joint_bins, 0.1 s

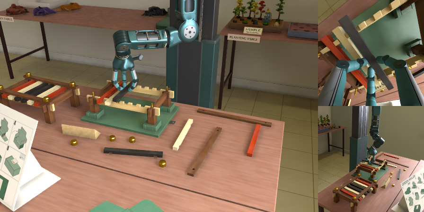R joints 49 -10 103 -40 -100 -84, 176 -216 876, 0 1 -100, 86 50 0, 20, tips 0 -16 150, 20 11 153, -13 8 150. Torso joints 835. Base. Camera 1303 400 1466, -82 -33 -47, -37 93 0

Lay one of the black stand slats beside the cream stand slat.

128 128 126 128 128 130 9 128 128 128 128 128 128 128 128 128 128 128 128 128
